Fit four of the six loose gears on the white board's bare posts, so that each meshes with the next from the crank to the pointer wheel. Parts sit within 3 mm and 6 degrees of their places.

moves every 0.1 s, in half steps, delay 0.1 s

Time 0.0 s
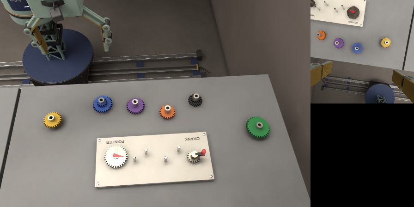C561 R442660390500600500400500493176e387512473

hold
B500502499
B500508498
B500515495
B500523493
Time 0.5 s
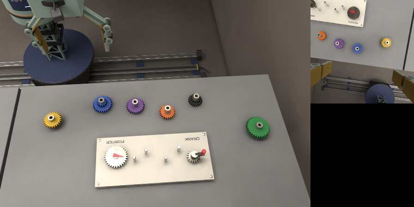C561 R444660389500600500400500493176e388512473

B500530490
B500537488
B499543487
B499548485
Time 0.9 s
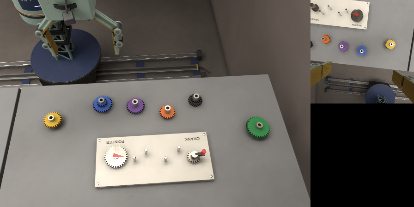C561 R452660387500600500400500497176e398512472

B498554483
B497558481
B497561481
B495563480
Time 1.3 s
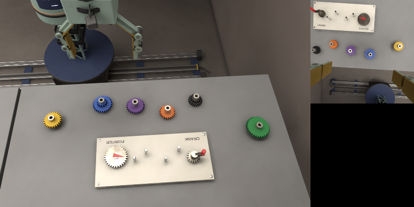C561 R467660383500600500400500502176e417512471

B493565479
B493566479
B492566479
B491565479
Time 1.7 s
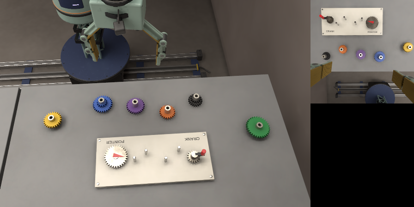C561 R484660379500600500400500508176e439512470

B490563480
B489560481
B489556482
B489552483
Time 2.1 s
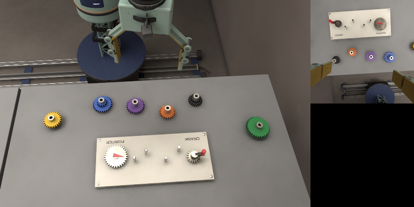C561 R501660377500600500401500514176e462512469

B490547484
B491541486
B491535489
B492529491
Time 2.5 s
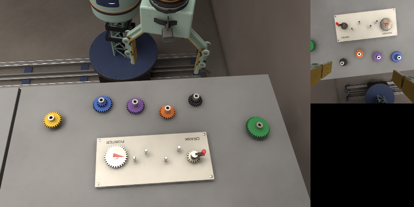C561 R512660375500600500402500519176e479512469

B495522493
B496514495
B498507498
hold
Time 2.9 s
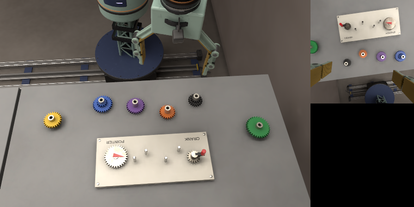C561 R517660374500600500402500521176e487513469

hold
hold
hold
hold
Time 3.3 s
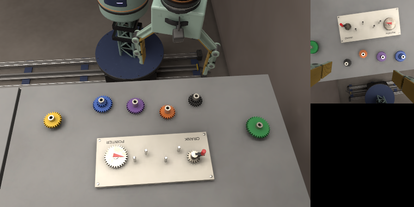C561 R517660374500600500402500521176e487512469

hold
R499516498500498500460
R498536493500494500460
R497554489500490500460
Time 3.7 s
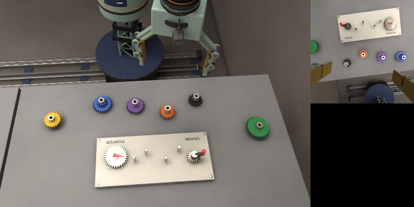C561 R517663374500600500402500520175e487513468

R497564489500490500460
R496574491500490500460
R497582489498490499460
R497586489498490499460
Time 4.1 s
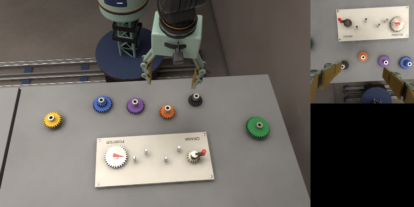C561 R516678371500600501401500512122e489520461

R497584489498490499460
R497578489498488499460
R496568491496490499460
R498552493496492499472
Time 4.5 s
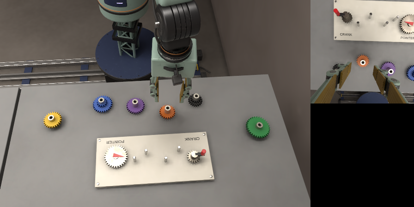C561 R516696369500600501400500503065e491529451

R498534493
R499514496498498499500
hold
hold
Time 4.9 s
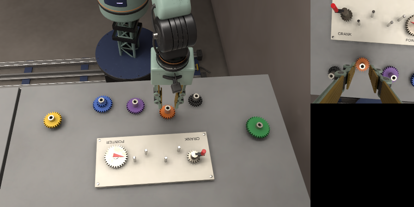C561 R515703367500600501400500500044e492534446

R500500500
R500504500
R499514502499500502500
R499526502498500501494
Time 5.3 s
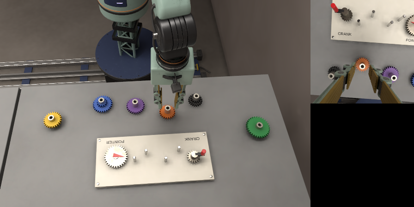C561 R515703367500600500400500500044e492534446

R500534500
R500532500500500500488
R500524500
R500516500
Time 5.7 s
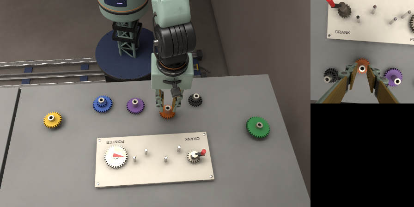C561 R515710368500600500400500500032e493537444

hold
hold
hold
R500500500500500500468
